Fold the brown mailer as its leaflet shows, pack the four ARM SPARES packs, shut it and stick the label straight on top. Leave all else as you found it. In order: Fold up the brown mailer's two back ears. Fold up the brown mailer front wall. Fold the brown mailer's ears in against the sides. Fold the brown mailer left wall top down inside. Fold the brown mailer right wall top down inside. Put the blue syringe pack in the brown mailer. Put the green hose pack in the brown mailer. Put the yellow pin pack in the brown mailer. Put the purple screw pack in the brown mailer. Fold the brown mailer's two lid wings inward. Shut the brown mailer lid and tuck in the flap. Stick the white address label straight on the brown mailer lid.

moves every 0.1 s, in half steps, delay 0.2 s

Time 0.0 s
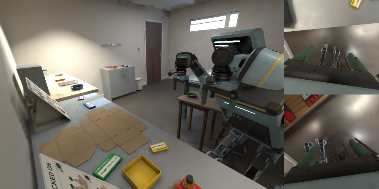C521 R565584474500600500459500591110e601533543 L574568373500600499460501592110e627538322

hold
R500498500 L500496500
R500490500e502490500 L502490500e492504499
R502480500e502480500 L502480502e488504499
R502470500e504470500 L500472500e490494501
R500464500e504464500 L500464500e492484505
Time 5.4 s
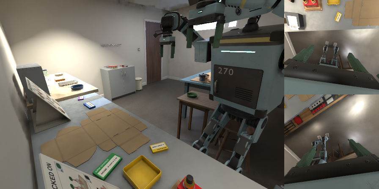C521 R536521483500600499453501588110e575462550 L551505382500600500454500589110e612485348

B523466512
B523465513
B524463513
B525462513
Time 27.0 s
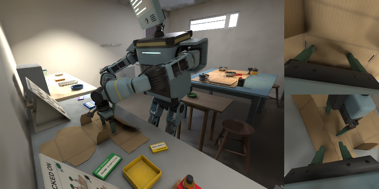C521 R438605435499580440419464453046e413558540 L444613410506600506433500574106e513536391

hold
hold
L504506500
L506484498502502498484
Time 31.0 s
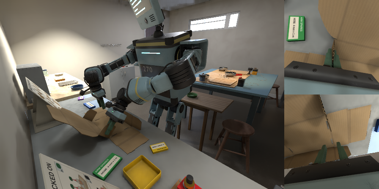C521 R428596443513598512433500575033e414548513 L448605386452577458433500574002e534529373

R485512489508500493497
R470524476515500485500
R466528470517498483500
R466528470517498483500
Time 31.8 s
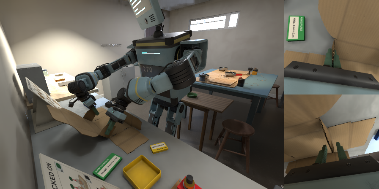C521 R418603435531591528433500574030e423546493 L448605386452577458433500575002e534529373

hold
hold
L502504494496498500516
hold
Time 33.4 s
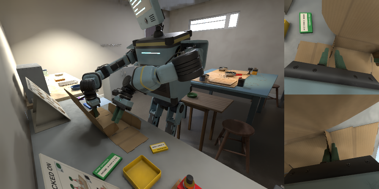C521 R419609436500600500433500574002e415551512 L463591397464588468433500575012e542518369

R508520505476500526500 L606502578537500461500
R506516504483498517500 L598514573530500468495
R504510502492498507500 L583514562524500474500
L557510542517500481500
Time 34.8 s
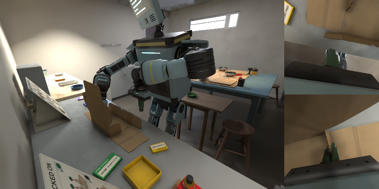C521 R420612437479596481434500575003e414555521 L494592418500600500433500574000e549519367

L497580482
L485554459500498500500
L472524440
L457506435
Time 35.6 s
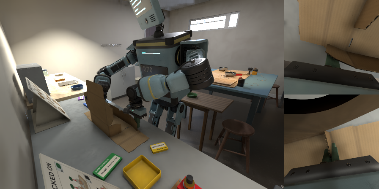C521 R420613436479596481434500575003e414556522 L484611404501600500431500572000e545528368

L413508542
R514528495504494496506 L436508561
L462502561
L488502551
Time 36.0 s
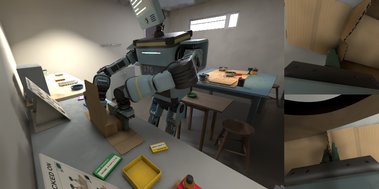C521 R418613437478596482434499576003e414555521 L467611408500600500431500572000e531529375

L497502536
L498502504
L502500470
L518498441
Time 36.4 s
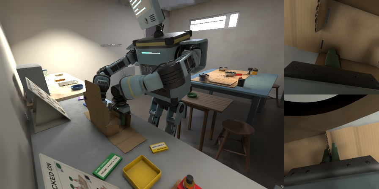C521 R418613437478596482434499575003e414555521 L465612418500600500431500573000e527530378

L534494423502500502500
R510526499502498496506 L548486416509498507500
L552476414517496515500
L544468411528492524500
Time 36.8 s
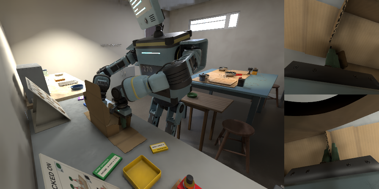C521 R418613437478596482434499575003e414555521 L470611404499600501431498572000e540529371

L533466407536484529500
L536476417546468523500e613510488
L543486435553452516500e598516497
L546492444555446512500
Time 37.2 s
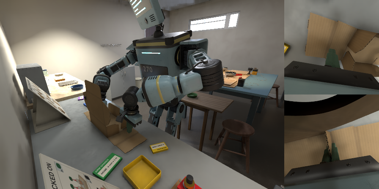C521 R419613437479596482434499575003e414555522 L479604385480595523427470561000e567529364

L550496444553448510500
L543494451545456509500
L531494464536466505500
R510526499 L517498481520480503500
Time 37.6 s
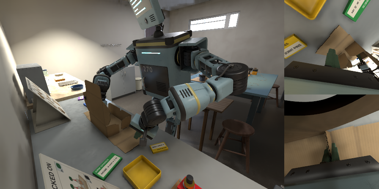C521 R419613437479596482434499575003e414555522 L490602371456576548416447507000e584534366

hold
L498502498
hold
R510526499502498496490
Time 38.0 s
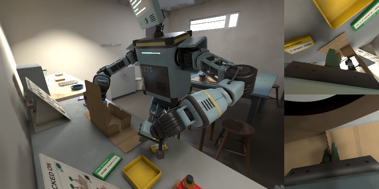C521 R419613437479596482434499575003e414555521 L493601369451571551416446495000e587535367

R508518499498498494500 L496502496
R506510500493498490500 L492502495502502500500
R500502502491498491500 L487500493
R498492502491500491500e491492521 L490498495500502500500
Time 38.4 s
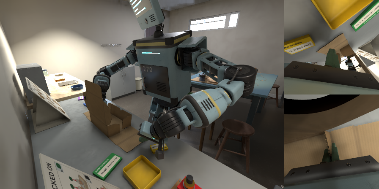C521 R419613437480596480434502575003e414556523 L492602368451571551416446495000e586536366

R494484500489502493500 L492500497
R494482500489502493500 L488504501500502500500
R496492500 L477512514
L466516529
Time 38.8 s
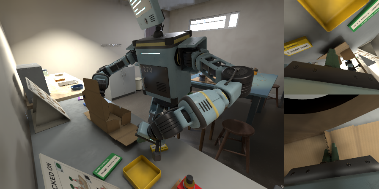C521 R418610437485595474435511575002e412554527 L490601367452571552416446496000e584536366

R502508500500498502500 L463514539
R504514500504498504500 L463508541
R508520497506498506500 L467498539e476496498
R510522493508498505500 L470492532
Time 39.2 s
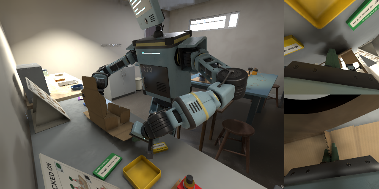C521 R418611437485596475435509575002e412554527 L482603375452571552416446497000e578538366

R514524493506496506500 L474490528
R514526493506496504500 L478490524
R514528495 L478486522
R512528497502494500500 L479484518500500500500
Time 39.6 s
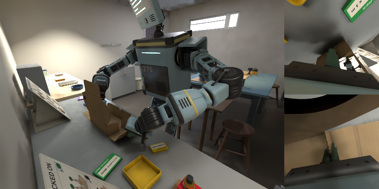C521 R418613437480596482435500576002e414554521 L477601380452571552416446497000e575536366

L477476518494504500500
L475468520488510501500
L474466522482516503500
L472464524476522506500
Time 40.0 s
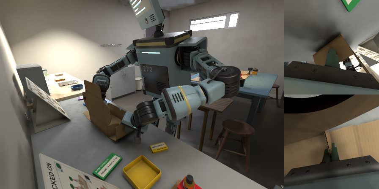C521 R419613437480597483435500576002e414554521 L473597385454573551416446501000e572534365

L466466531469534508500
L462470535463544511500e448466498
L463478537463548511500
L464484535469542510517
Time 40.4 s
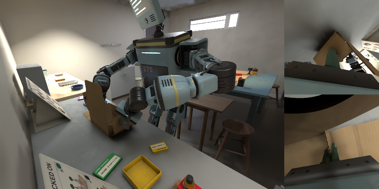C521 R419613436479596482434500575002e414555521 L467589391460580544422445530000e563527364

L476496524480530507500
L483508515488518505534
L487516509494510502500
L487518511496508500529
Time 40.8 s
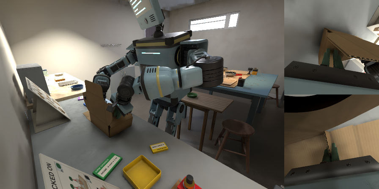C521 R419613436479596482434500575002e414555521 L461587398466586537439449561031e555525365

L487522511
L485524513
L490516507500500500500
hold
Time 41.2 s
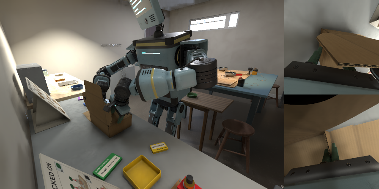C521 R419613436479596482434500575002e414555521 L458591401467587537442450564060e551527367

hold
L499514508483492493500
L501524516463486487500
L501530514445486484500
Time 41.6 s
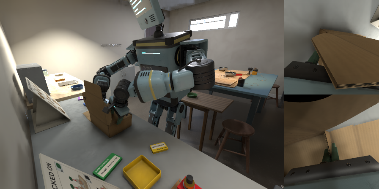C521 R419613436479596482434500575002e414555521 L458593402467587535441451564060e549526367

L503536508435488483494
L504542500435490491500
L506544494442494500489
L505544490455498513500
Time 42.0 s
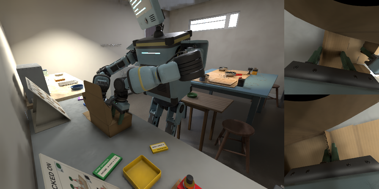C521 R419613436479596482434500575002e414555521 L458599404474596493431487571054e534518373

L509554487467498520488
L509566487479498514500
L507574487492500503500
R496504494500500500500 L496504494502500498500
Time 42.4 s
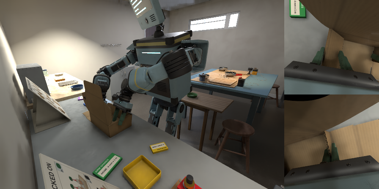C521 R419613436479596482434500575002e414555520 L459602404460584463430498571042e530521375

L496498494502498496500
L494498494496500498492
hold
hold
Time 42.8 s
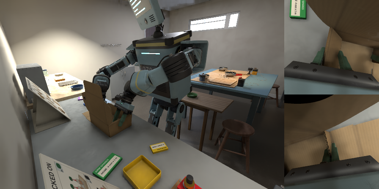C521 R418613435479596482434500576002e414555521 L458603403458583463430496571043e531522374

hold
R500510500 L500504498498500498510
R500514502 L500504498496500500504
R502520500 L500504496488500505500
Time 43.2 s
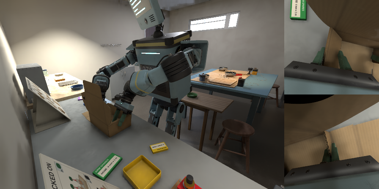C521 R418613435480596481434501575002e414555521 L458602403458583463430497571043e530521375

R500524502 L496502494479500512500
L493498492473498518500
L493496490471498520500
L493498490475498518500
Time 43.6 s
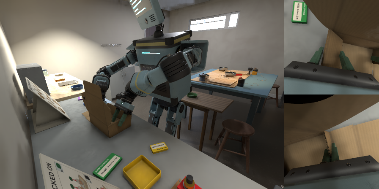C521 R418613435479596482434500575002e414555520 L457601403452575454430499571053e528523376

L493502492481498515500
L494508494487500511500
L496516496492500505500
L496520496496498502500
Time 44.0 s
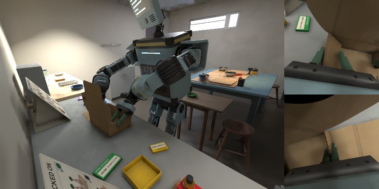C521 R418613435479596482434500575002e414555520 L456600401444559442429501571048e525527379

L496520498496500502500
L498522498498500502500
L498524498e491508509
hold
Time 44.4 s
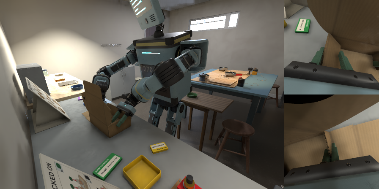C521 R418613435479596482434500575002e414555520 L456601401442555440429502571048e524529380

L498522498498498502500
hold
hold
R500526502 L500508502498498506505
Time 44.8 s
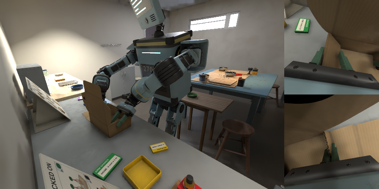C521 R418613435479596482434500575002e414555520 L456602401442556441429502571048e523527380

R500528502 L502496506499496510511
R500530502502500500500 L507484512499494514500e492500507
R498532502 L509480517497492516500e485492511
L509478515495492518500e470478522
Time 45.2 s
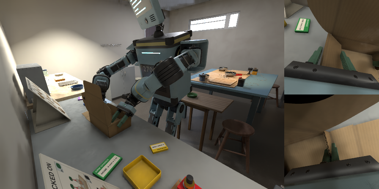C521 R418613435479596482434500575002e414555520 L457601402442555441428499570059e523527380

L511488517493494517505e458474531
L511492515491494517500e456478535
L511494515493494517500e462488535
L507496508e478494522
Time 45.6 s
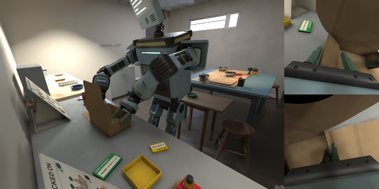C521 R418613435479596482434500575002e415555520 L460597406438545436426493567064e515523386

hold
L498504498500500500500
hold
hold
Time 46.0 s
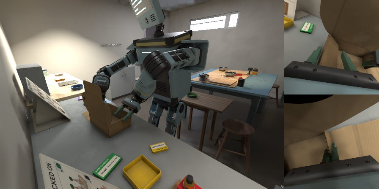C521 R418613435479596482434500575002e415555520 L461596408437540434425489565064e513522389

hold
hold
L498504496
L496506494
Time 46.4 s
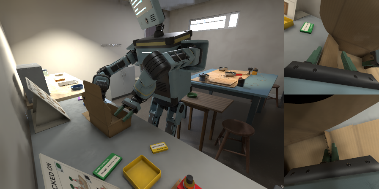C521 R418613435479596482434500575002e415555520 L461596408436540434425489565064e513522389

hold
hold
L498504498
hold
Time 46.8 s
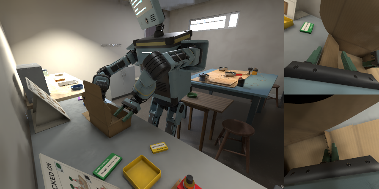C521 R418613435479596482434500575002e415555520 L461596408436540434425489565064e513522389

L496506496500500500495
L495516490500498504500e487498513
L493522486500498506496e481496519
L489518485500498504500e487496515
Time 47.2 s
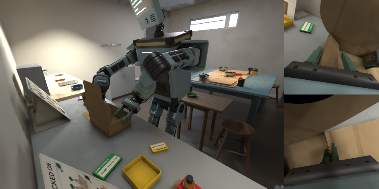C521 R418613435479596482434500575002e415555520 L461597407437539433425489565059e512522390

L485512485e492498507
L483510483500500502500e498498502
L485506485
R500532502 L491502491
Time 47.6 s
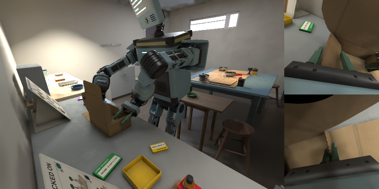C521 R418613435479596482434500575002e415555520 L459600405436538433425487565057e510522392

hold
hold
L502514498507504487500
L510524501512510473491
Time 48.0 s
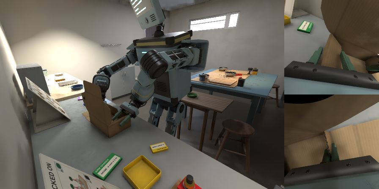C521 R418613435479596482434500576002e415555520 L458600404435537433425486565057e510521392

L516528499512510467500
L518526499511510465477
L516518495508508473500
L513510491503504484486
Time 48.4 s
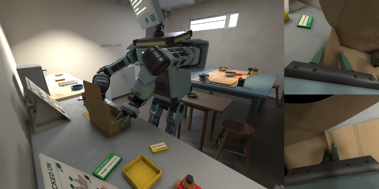C521 R418613435479596482435500576002e415555520 L461605404441556442428497570035e513515389

L511504489497500490500
L509500485495500492486
L507500485
L505500486496498496493
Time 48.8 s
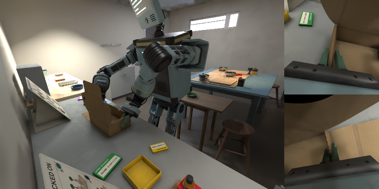C521 R418613435479596482435500576002e415555520 L463606403445561443430503571014e514513388

L505502488496496496494
L503502488496496496495
L503502488496496496495
L503502488494496496495
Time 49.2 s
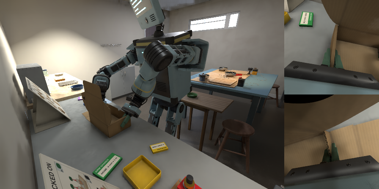C521 R418613435480596481435501576002e415555520 L464606402444561444430503572009e514512388

hold
hold
hold
hold
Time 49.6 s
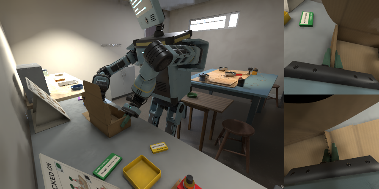C521 R418613435480596481435501576002e415555520 L464606402445561444430503572008e514512388

hold
hold
hold
L499504490511496489508e522500478
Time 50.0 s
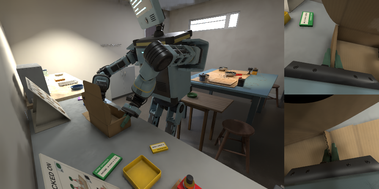C521 R418613435480596481435501576002e415555520 L464606402445561443430503572008e514512388

L497508490526496478500e551502454
L495514490538496467508e561504451
L489514487536496467500e549508462
L487516489526498476508e530514478
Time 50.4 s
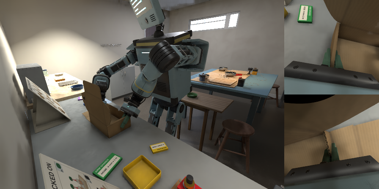C521 R418613435479596482435500576002e415555520 L464607401454576454430501572010e523513380

L489520491515498485500e511520491
L489526491504498494500e502528498
L489532491498498500508e498538500
L491534493496496502500e494536502
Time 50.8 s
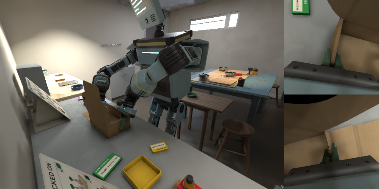C521 R418613435479596482435500576002e415555520 L462609400463586465430499572010e528516377

L491538493494496502500
L491538493
hold
hold
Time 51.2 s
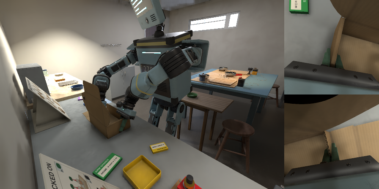C521 R418613435479596482435500576002e415555520 L462611400463586465430499571010e528519376

hold
L491534493492498505490
L491536493492498505510
L489536493492500505504
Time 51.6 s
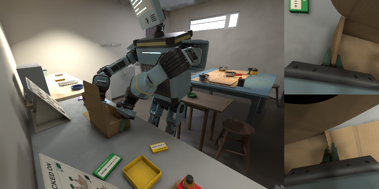C521 R418613435479596482435500576002e415555520 L462611400463586465430499571010e528519376

hold
hold
hold
hold
hold
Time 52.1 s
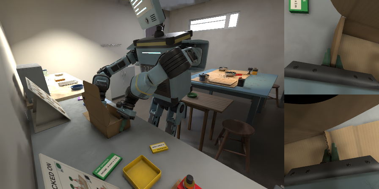C521 R418613435479596482435500576002e415555520 L462611400463586465430499572014e528519376

L491534491
hold
hold
hold
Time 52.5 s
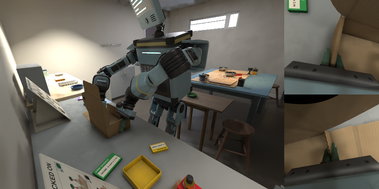C521 R418613435479596482435500576002e415555520 L462611400462586466431498572014e529519376

hold
hold
L495528488490496503495
L497522486490496503486
L497516484
